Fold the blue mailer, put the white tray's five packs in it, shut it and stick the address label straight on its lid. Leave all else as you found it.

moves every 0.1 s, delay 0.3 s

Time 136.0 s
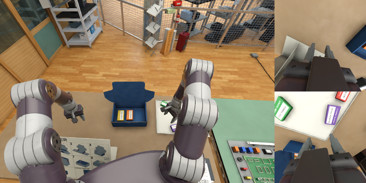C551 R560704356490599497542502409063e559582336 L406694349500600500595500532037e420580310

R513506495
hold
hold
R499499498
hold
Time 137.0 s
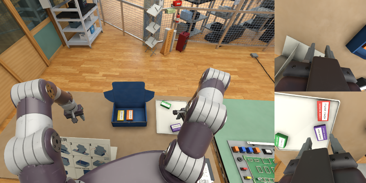C551 R575715352488599498522500402063e572592335 L406694349500600500595500532037e420580311

R499516498
R500506498
hold
hold
hold
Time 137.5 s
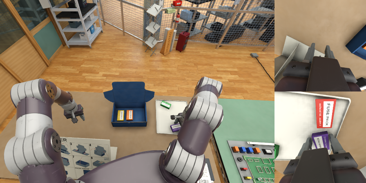C551 R574727351488599498522500402063e573604337 L406694349500600500595500532037e420580310

R499499499500500500475
hold
hold
hold
hold
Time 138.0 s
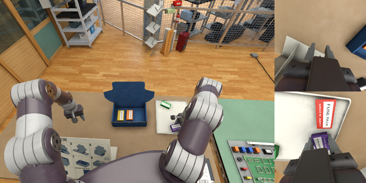C551 R575727351488599498522500402048e573604337 L406694349500600500595500532037e420580310

hold
R495473501500497500500
R488448504500493500500
R475440508500487500500
R461450510499480500500
R449466515499474500500
R442480519499470501500
